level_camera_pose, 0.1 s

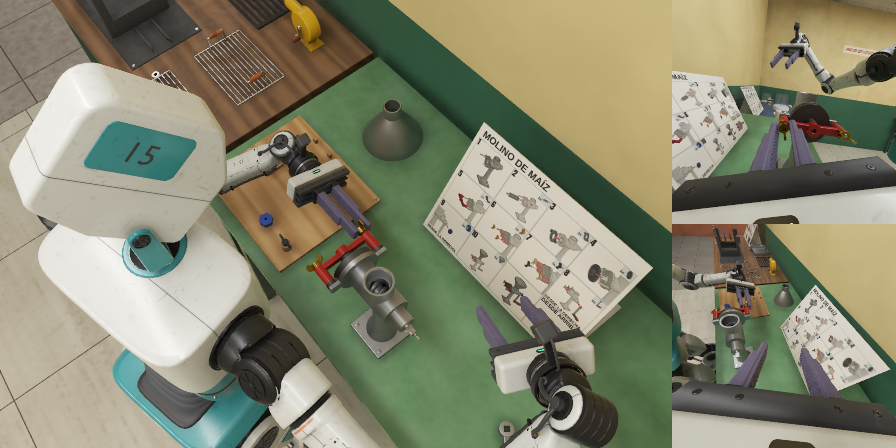R 184 940 343, -16 64 75, 98 0 21, 60. L -49 1097 586, 60 -1 -80, -77 -29 -57, 21. Base. Camera 2096, -8 88 48, 100 9 0
R546735336484564575598500521060 L488774396560499420423471443021 B500500500

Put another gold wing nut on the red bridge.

L488774396560500420424470443036
